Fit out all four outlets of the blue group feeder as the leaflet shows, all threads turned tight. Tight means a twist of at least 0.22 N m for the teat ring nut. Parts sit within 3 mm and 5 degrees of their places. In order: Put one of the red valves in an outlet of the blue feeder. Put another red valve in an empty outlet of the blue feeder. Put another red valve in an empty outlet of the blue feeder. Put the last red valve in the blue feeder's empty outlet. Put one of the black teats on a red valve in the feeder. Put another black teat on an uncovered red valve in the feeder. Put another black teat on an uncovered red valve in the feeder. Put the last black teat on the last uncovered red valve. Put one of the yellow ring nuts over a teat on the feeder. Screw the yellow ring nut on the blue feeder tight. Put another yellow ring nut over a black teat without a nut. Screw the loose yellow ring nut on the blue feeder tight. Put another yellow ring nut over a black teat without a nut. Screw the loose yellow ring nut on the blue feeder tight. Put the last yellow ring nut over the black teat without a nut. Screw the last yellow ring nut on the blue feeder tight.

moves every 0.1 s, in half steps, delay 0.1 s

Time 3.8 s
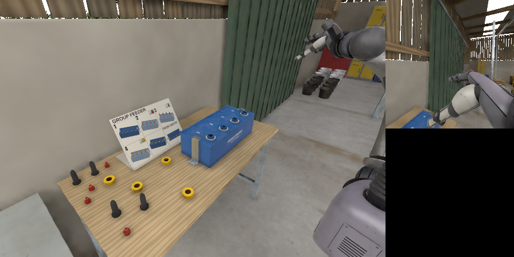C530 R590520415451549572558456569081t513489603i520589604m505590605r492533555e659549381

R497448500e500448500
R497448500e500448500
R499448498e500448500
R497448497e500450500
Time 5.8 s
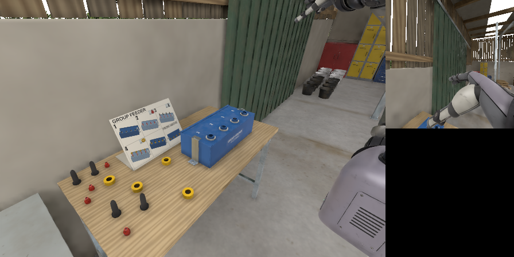C530 R577494412449549570555457571081t513489603i520589604m505590605r492533555e650522381

B524553532
B524556533
B524557534
B523555533
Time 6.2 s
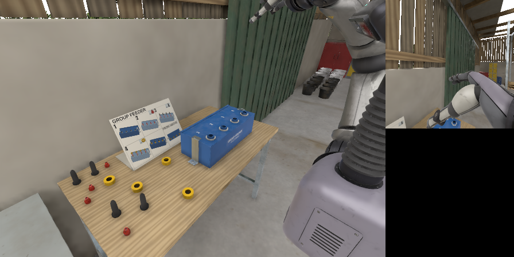C530 R540494403442549565548456576081t513489603i520589604m505590605r492533555e619523379

B521549530
B518542525
B515532520
B510521513
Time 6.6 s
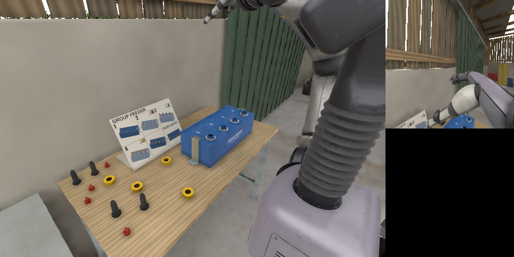C530 R509494391437549560541456580081t513489603i520589604m505590605r492533555e589523375

B504509506
hold
hold
hold
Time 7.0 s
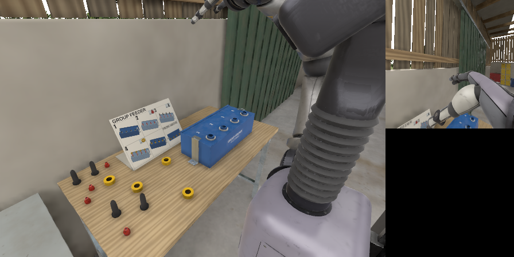C530 R505494389436549559540456581081t513489603i520589604m505590605r492533555e581523373

hold
hold
hold
hold
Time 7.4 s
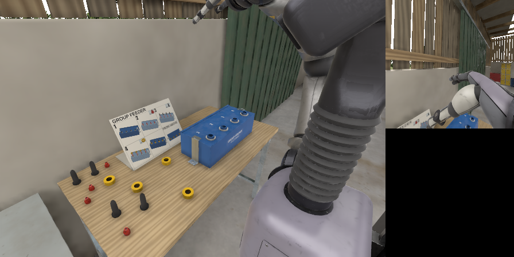C530 R505494389436549559540456581081t513489603i520589604m505590605r492533555e582523373

R471502485495490494500t500502501i500496501m500498500
R440508470490480488500t500511501i500487501m500489500
R406524455483472480500t500511501i500486501m500488500
R385540446479466479500t500513500i500489500m500488500
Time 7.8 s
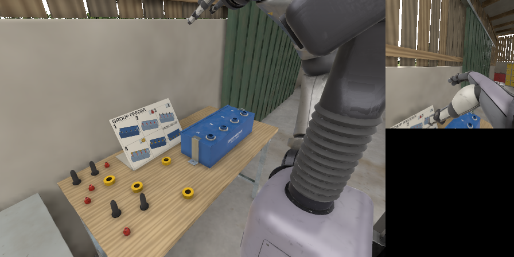C530 R499495386434554552532458585072t513496605i520579606m505583605r492533555e579522372

R380558443478466477500t500511500i500490500m500488500
R382574446479468479500t500512500i500491500m500488500
R392588448480470480500i500497500m500496500
R400600451482472482500t500502500i500498500m500498500
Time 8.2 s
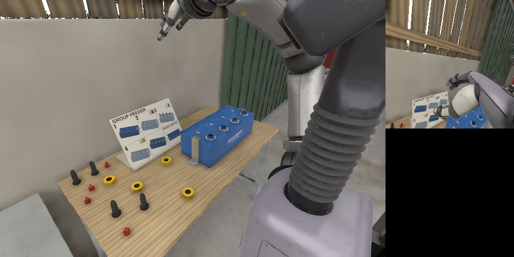C530 R478507375434569530509467594045t513510605i520567606m505568605r492533555e566519371

R408610455483476483500t500505499i500496499m500496499
R416618461486480483500t501516497i499490498m500490498r500500498
R425624465487482485500t500504500i500497500m500497500r500501500e442526521
R433630468488484486500t500496501i500503501m500502501r500500501
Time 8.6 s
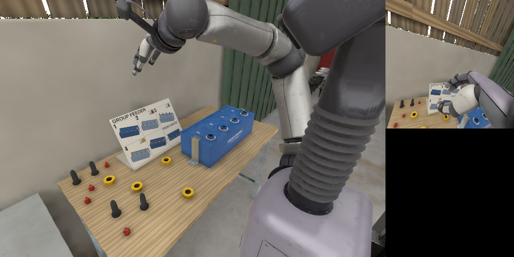C530 R462527367439578514492477597028t513521603i519560604m505562604r491533554e555521373

R441634471488486489500r500500501
R448638473490488488500
R454640477491488489500
R458642478492490491500
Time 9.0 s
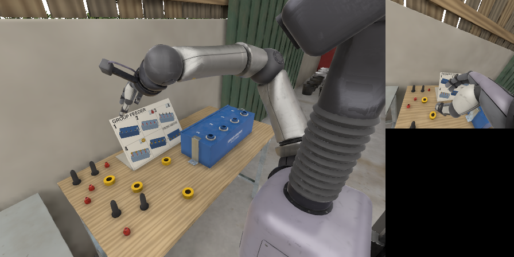C530 R452552362445583503482485597038t513514605i520565606m505565605r492534555e546527377

R462644480493492492500
R466646482493492492500
R470648484493492492500e446552514
R473648487493492492500e446558514
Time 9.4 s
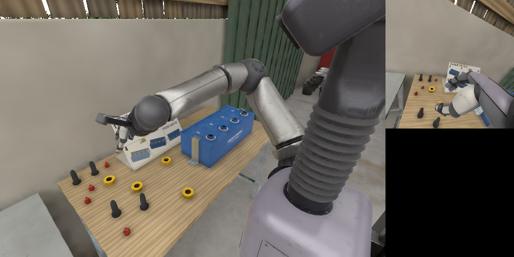C530 R445578359449586497477490597039t513514605i520565606m505565605r492534555e537533379

R477648488495494494500e447562512
R481648490495494494500
R484648490496496495500
R485648492496496495500
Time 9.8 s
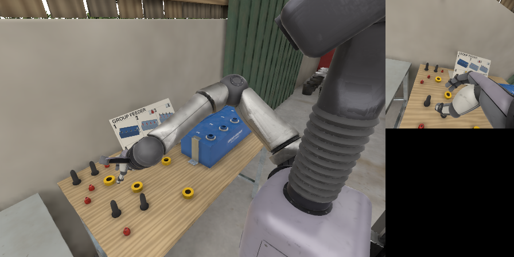C530 R441605357453588492472494596039t513514605i520565606m505565605r492534555e527544381

R488650492496496495500
R489648494496496495500
R492642494497496497500e459586496
R495634497497496497500
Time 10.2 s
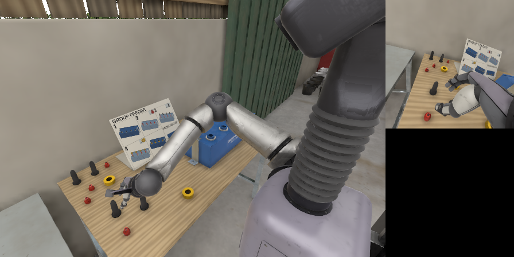C530 R439632356456589488470498595039t513514605i520565606m505565605r492534555e518557380

R497622497
R497608497499498498500
R500592497
R500576497499498498500
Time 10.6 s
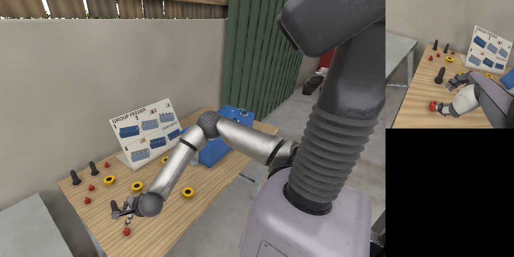C530 R438653355457589486468499595039t513514605i520565606m505565605r492534555e512571379

R500560500
R500544497
R500526497
R502510499
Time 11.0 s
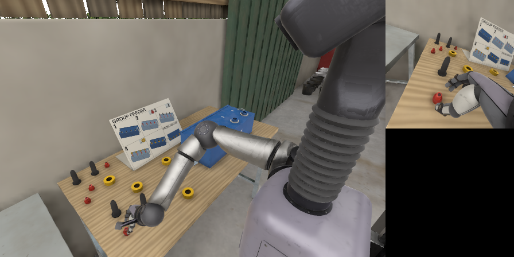C530 R438664355458589486468500595039t513514605i520565606m505565605r492534555e510579377

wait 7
R500498497
hold
hold
R494508505t500506500i500494500m500495500
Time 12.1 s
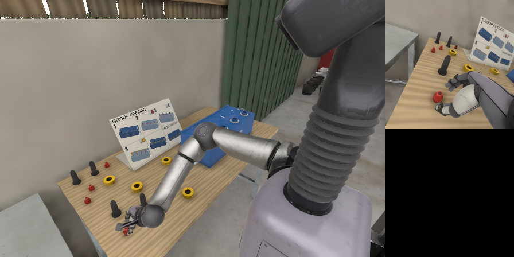C530 R438665355458589486468500595039t513514605i520565606m505565605r492534555e510580377

R486520512
R482528510t500506500i500494500m500495500
R483528504t500505500i500494500m500495500
R487524500t500504500i500494500m500495500
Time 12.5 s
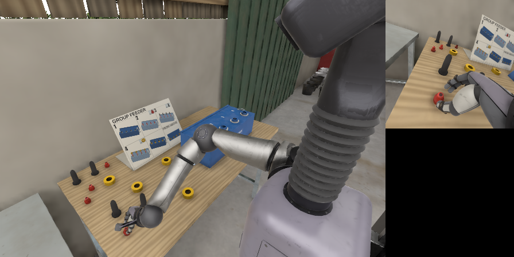C530 R436668357458590486468500595028t513519605i520559606m505560605r492534555e509582376

R494522500t500505500i500494500m500495500
Rt500505500i500494500m500495500
Rt499505500i500493500m500495500
Rt499505500i500493500m500495500
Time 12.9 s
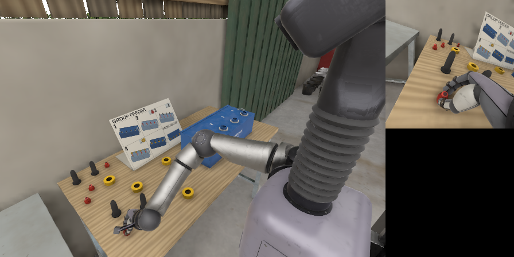C530 R434671357458590486468500595017t513524605i520553606m505555605r492534555e508586374

R500500497t500501499i500496499m500499499
Rt501506498m500498498r500500499
Rt501508497r500500497
Rt501508498i499497499m500498500
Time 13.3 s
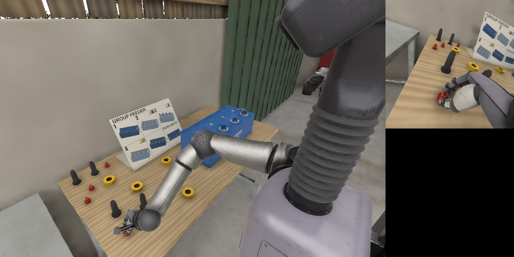C530 R434672357458589486468500595012t513526605i520548606m505552605r492534555e508586374

Rm500497500r500500498
Ri499495498r500500498
R500494500
R501468502500502500500
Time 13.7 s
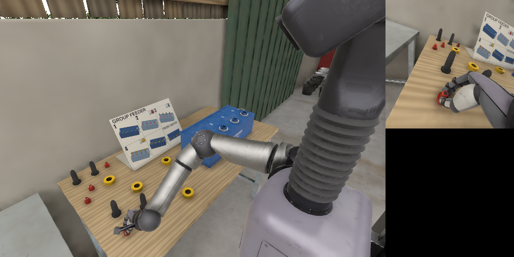C530 R434672357458589486468500595011t513527604i520549606m505552606r492534552e508586374

R504434505500506500500t501506499m500497499r500501498e511458519
R517400520500516500500
R535382538500524497500
R554382559500530497500
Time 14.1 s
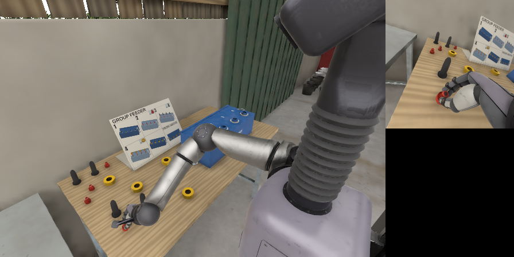C530 R435662358457589487472500596009t512527605i520549606m505549605r492535550e510579377

R567394577500532494500t502506498m500501500
R580410592500534494500
R586424600500536494500e584444555
R590436605499536496500
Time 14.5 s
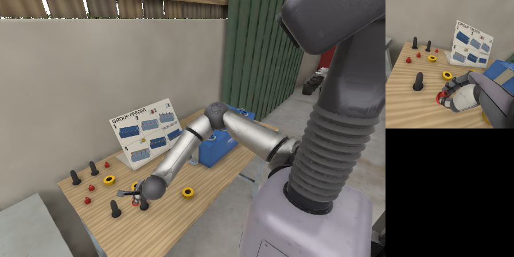C530 R444645369458590495487500599009t513528604i520549606m505550605r492535550e520564385

R591444609499536496500
R592452610499534496500
R594460612500534494500
R595466614500534494500
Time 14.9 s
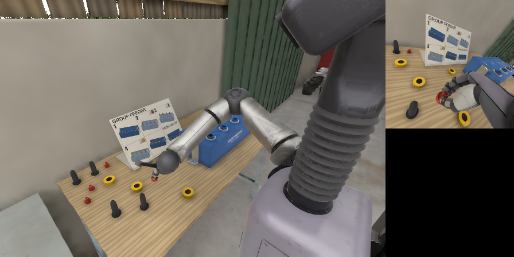C530 R462633391460591504512501599009t513528604i520549606m505550605r492535550e537557394

R595470614500536494500e596494526
R595474614500534497500
R595478614499534496500
R595480614499534496500
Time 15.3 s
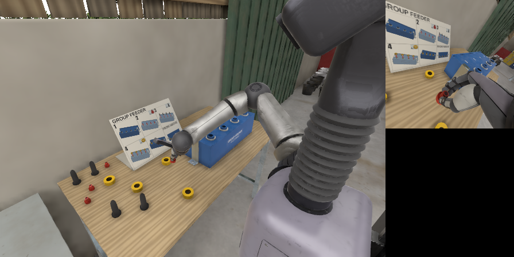C530 R479627412464593512532501595009t513528604i520549606m505550605r492535550e554555399

R595482614499536496500
R595486614499536496500
R595492614499536496500
R592494610499536496500e545522503
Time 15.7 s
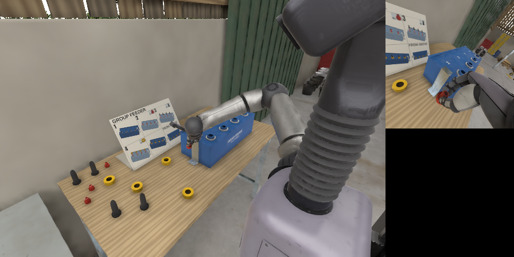C530 R495625431469593517550501587009t513528604i520549606m505550605r492535550e568556400

R587496604499534496500
R578500594499532496500
R569504583497530497500
R557508570499528498500
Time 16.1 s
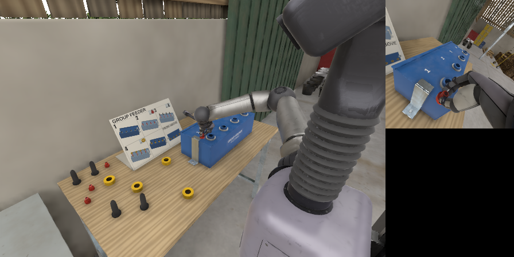C530 R513624453476594522569501573009t513528604i520549606m505550605r492535550e575560401

R547508557499526498500
R534510539500524497500
R522512526500520497500
R510508512502514499500
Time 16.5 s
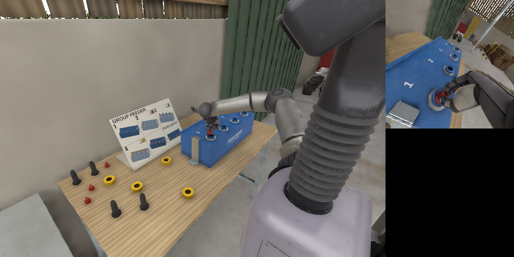C530 R522626464480595524579501562009t513528604i520549606m505550605r492535550e573561401

Rt503506499i499494498
hold
R500498497500500500500
hold
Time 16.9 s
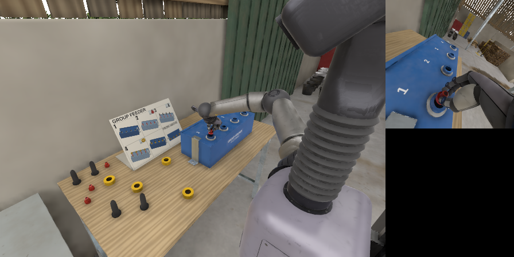C530 R524627466483595526583500555010t514527605i521549606m505550605r492535550e571562402

hold
hold
R499500496
R500502494503500500500
R502506493
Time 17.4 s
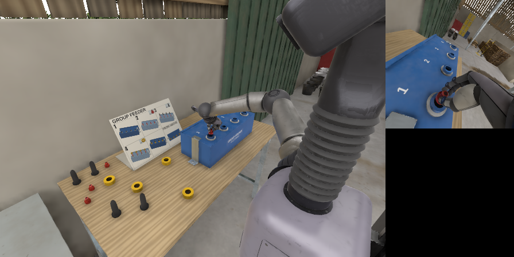C530 R524627466483595526583500555010t514527605i521549606m505550605r492535550e571562402

R502508493503500500500
R500508494503500500500
R499510496
R500510497
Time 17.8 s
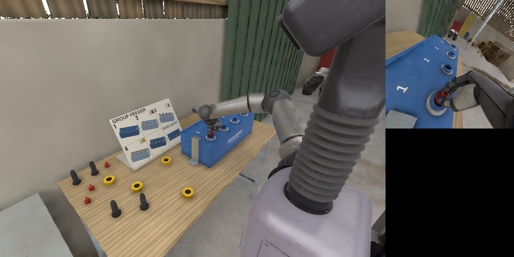C530 R524629466483595527583499555010t514527605i521549606m505550605r492535550e572562402

R500510497
R500508497
R500508497
R500510497t501506498m500499499
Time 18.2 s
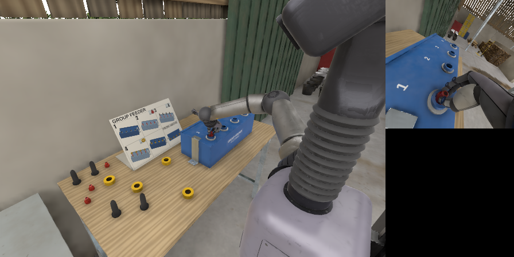C530 R524631465483595527583499555010t514527605i521549606m505550605r492535550e571563402

R499510498
R499508498
hold
hold
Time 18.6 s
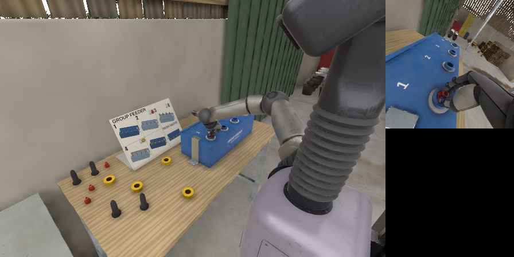C530 R524633465483595528583499555009t514527604i521549606m505549604r492535550e571564402

R500500497t501505499i499496499
R500498497t500502499i500499499
Rt500499500i500501500m500501500
R500494497t500498500i500502500m500503500
R500480497t500497500i500503500m500504500
R497466497t500496500i500504500m500505500
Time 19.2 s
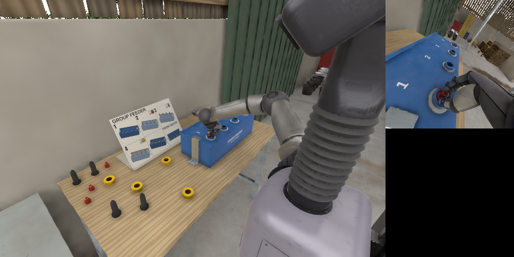C530 R524633465483595527583499555013t513526604i521551606m505551604r492535550e571564402

R488464495503498503500t500489500i500514500m500512501r500499503
R477472491504494505500t500489500i499513500r500499504
R479484491505494503500t499492500m500508501r500500504
Rr500500503
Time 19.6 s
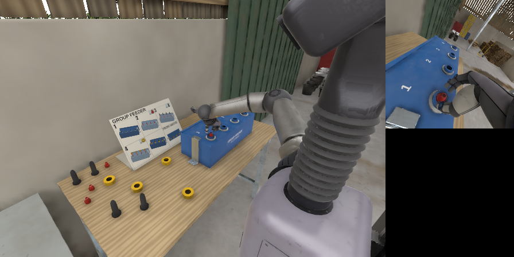C530 R522627465481594528582500557035t513515604i520564606m505562604r492534553e572562402

Rm500502501
R499498498
Rr500500501
hold
B501499505
B502496515
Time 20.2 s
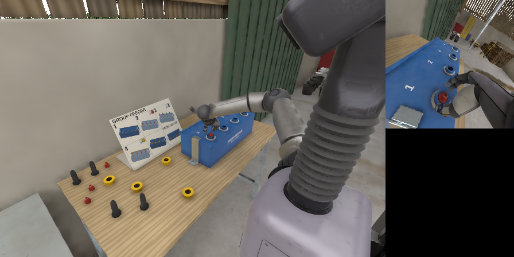C530 R521627465480593529582499558040t513513605i520566606m505565606r492534555e571561401

R499498498 B504494526
B505492536
B507490545
B508488554
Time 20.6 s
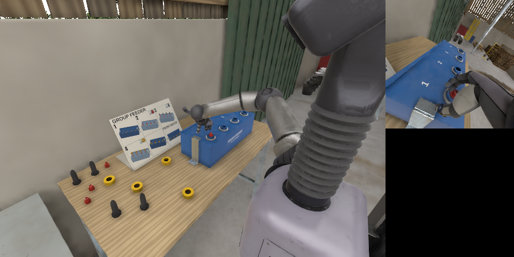C530 R509627465478593528577499563040t512513605i520566606m505565606r492534556e564561405

B509487561
B510485567
B511484572
B512484576
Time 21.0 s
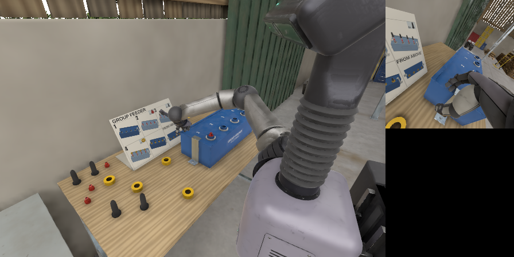C530 R479627461473593523564499576040t512513605i520566606m505565606r492534556e544561413

B513484578
B513483578
B512483577
B511484575
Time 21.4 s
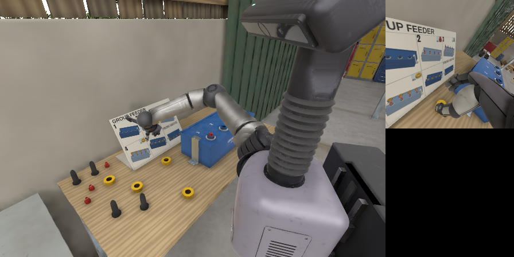C530 R441627448469594516545499589040t512513605i520566606m505565606r492534556e516561416

B511485571
B510486566
B509487559
B508489551
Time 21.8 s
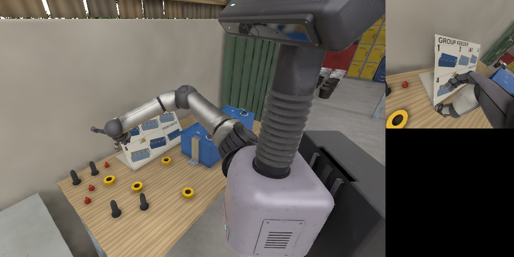C530 R410627428466594509524499597040t512513605i520566606m505565606r492534556e490561414

B506490543
B505492534
B503495523
B502498512
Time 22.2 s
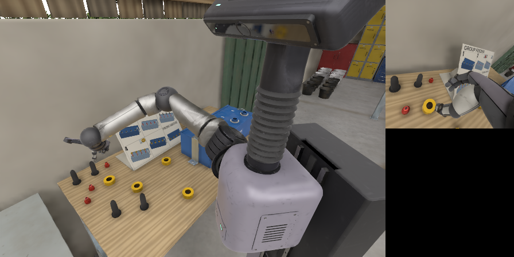C530 R394627413465594504510499599040t512513605i520566606m505565606r492534556e475561409

hold
hold
hold
hold
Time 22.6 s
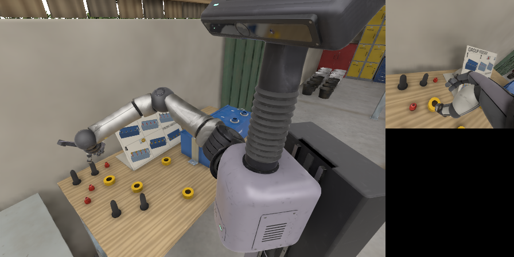C530 R391627410465593504508499600040t512513605i520566606m505565606r492534556e472561408

hold
hold
R492508475501494504500
R483522449499490508500
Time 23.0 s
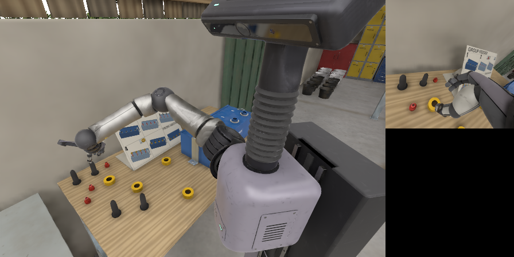C530 R391627410465593504508499600040t512513605i520566606m505565606r492534556e472561408

R474550430499486511500
R472576424499484511500
R476596436501486510500
R482602452499490508500
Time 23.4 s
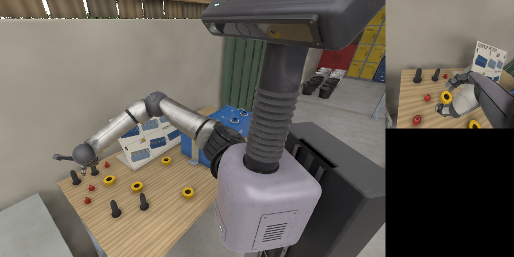C530 R386637398459591500500500600040t512513605i520566606m505565606r492534556e467564404

R490598467498492507500
R495590478
R498578489500496503500
R499564493
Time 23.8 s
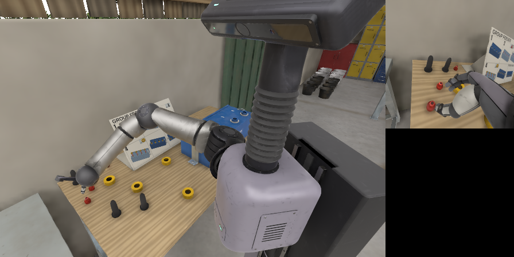C530 R384654393455590498495500600040t512513605i520566606m505565606r492534556e461572397

R502550496500498503500
R502538496
R502522499
hold
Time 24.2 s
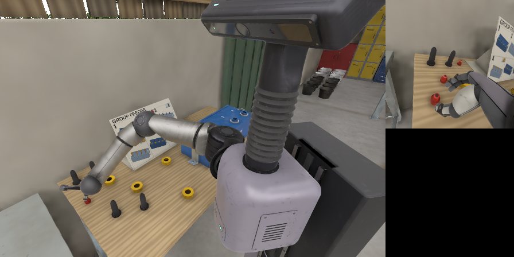C530 R384664392455589497494500600040t512513605i520566606m505565606r492534556e458577393

hold
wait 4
R495510504t500505500i500494500m500494500
R487520509
R482528507t500505500i500494500m500494500
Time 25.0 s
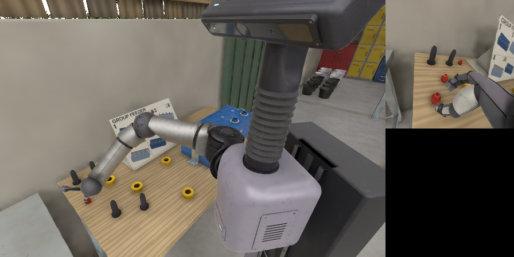C530 R383665392454589497494500600037t513514605i520564606m505564606r492534556e458579393

R484528503t500505500i500494500m500494500
R490524501t500504500i500494500m500494500
R493520498t500504500i500494500m500494500
Rt500505500i500494500m500494500
